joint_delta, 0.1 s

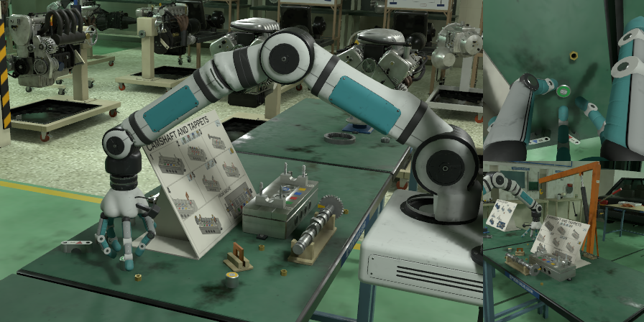R joints -8 54 72 0 54 -9, 714 97 48, 0 0 -100, 95 31 0, 42, tips 0 -29 147, 113 -37 129, 17 24 146, -17 24 147, -113 -37 129. Torso joints 658. Base. Camera -51 1277 674, 37 -89 -29, -92 -39 3

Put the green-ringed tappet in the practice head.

R500514500500485500501t500500500i500500500m500500500r500500500l500501500
